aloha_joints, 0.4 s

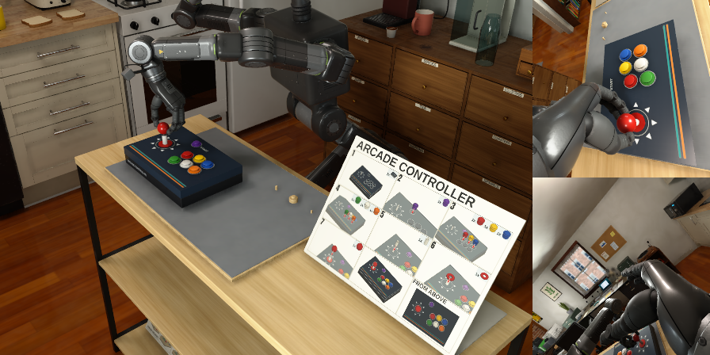R joints 94 52 -25 133 -116 70 -52, 396 -116 468, 34 94 -3, 93 -33 16, 96, tips 15 -12 123, 21 106 124, 4 106 125, -13 107 122, -28 104 102. L joints 122 12 -122 50 117 -109 161, 597 182 126, 16 -18 -97, 64 -73 24, 28, tips 16 -22 124, 24 -65 125, 7 -64 125, -11 -43 56, -22 -42 51. Torso joints 200. Camera 1039 1645 909, -39 -75 -54, -89 46 0
[2.132, 0.202, -2.123, 0.871, 2.047, -1.896, 2.805, 0.29, 0.016, -0.022, 0.124, 0.024, -0.065, 0.125, 0.007, -0.064, 0.125, -0.011, -0.043, 0.056, -0.022, -0.042, 0.051, 1.646, 0.907, -0.432, 2.317, -2.021, 1.225, -0.914, 1.00, 0.015, -0.012, 0.123, 0.021, 0.106, 0.124, 0.004, 0.106, 0.125, -0.013, 0.107, 0.122, -0.028, 0.104, 0.102, 0.200]

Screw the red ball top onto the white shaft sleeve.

[2.132, 0.208, -2.122, 0.881, 2.046, -1.891, 2.810, 0.13, 0.017, -0.033, 0.122, 0.023, -0.058, 0.123, 0.006, -0.059, 0.123, -0.010, -0.043, 0.056, -0.021, -0.041, 0.051, 1.646, 0.907, -0.432, 2.318, -2.021, 1.225, -0.914, 1.00, 0.015, -0.012, 0.123, 0.021, 0.106, 0.124, 0.004, 0.106, 0.125, -0.013, 0.107, 0.122, -0.028, 0.104, 0.102, 0.200]
